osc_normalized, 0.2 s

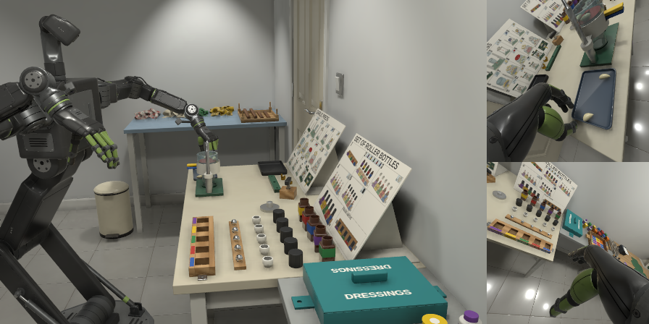R 364 -425 313, -1 0 -100, 100 0 -1, 96, tips 15 -12 123, 21 106 124, 4 106 125, -13 107 122, -28 104 102. L 392 517 68, 0 0 -100, -86 51 0, 25, tips 15 -27 124, 24 -67 125, 6 -67 125, -10 -40 66, -21 -39 59. Base. Camera 924 -1377 597, -18 94 -28, 98 18 -3

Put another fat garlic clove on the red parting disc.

[0.000, 0.000, 0.000, 0.000, 0.000, 0.000, -1.00, 0.000, 0.000, 0.000, 0.000, 0.000, 0.000, 0.000, 0.000, 0.000, 0.000, 0.000, 0.000, 0.000, 0.000, 0.000, -0.022, -0.069, -0.095, 0.013, 0.004, -0.073, 0.48, 0.000, 0.000, 0.000, 0.000, 0.000, 0.000, 0.000, 0.000, 0.000, 0.000, 0.000, 0.000, 0.000, 0.000, 0.000, 0.000, 0.000, 0.000]
